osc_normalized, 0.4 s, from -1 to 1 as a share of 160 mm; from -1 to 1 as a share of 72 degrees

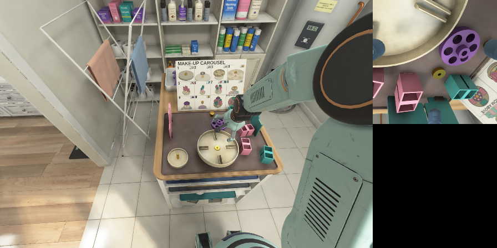R 493 -24 970, 38 -3 -92, 92 -3 39, 114, tips 0 -66 146, 56 32 147, -56 32 147. Base. Camera 49 206 1533, 64 -4 -76, -6 -100 0

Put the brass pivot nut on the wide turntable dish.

[0.195, -0.154, -0.009, 0.075, 0.008, -0.182, -0.23, 0.000, 0.050, 0.000, -0.078, -0.047, -0.001, 0.076, -0.047, -0.001, 0.000, 0.000, 0.000]
